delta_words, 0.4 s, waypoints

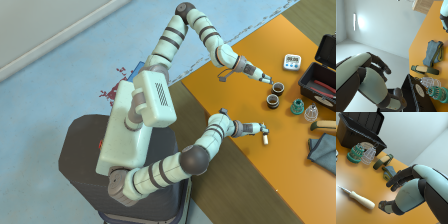R 118 1641 767, 32 94 11, 95 -31 -8, 30, tips 12 18 104, 20 61 106, 6 61 105. L 160 1517 920, 60 80 3, -64 45 62, 22, tips 14 -16 91, 14 -63 91, 6 -37 62. Camera 2479, -13 87 47, 99 14 0

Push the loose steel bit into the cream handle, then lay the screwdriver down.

R left 12 up 16 near 5 tipaway 3 tipright 6 close 1t500500500i500500500m500499500 L right 0 open 1t500500500i500500500m500500500
